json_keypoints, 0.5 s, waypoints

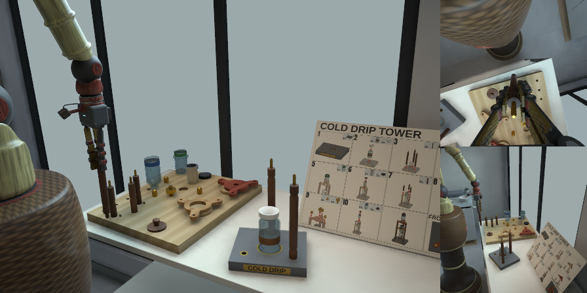R 324 107 1046, 0 2 -100, 0 100 2, 20. Base. Camera -122 -916 1403, 64 71 -29, 73 -68 -4
{"arm": {"points": [323.0, 104.4, 1165.7, 323.5, 87.1, 1045.3, 323.5, 126.7, 1046.1]}, "base": [0.0, 0.0, 0.000]}

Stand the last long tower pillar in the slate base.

{"arm": {"points": [375.0, -79.1, 1169.3, 375.5, -93.1, 1049.2, 375.5, -63.9, 1049.4]}, "base": [0.2, 0.0, 0.000]}
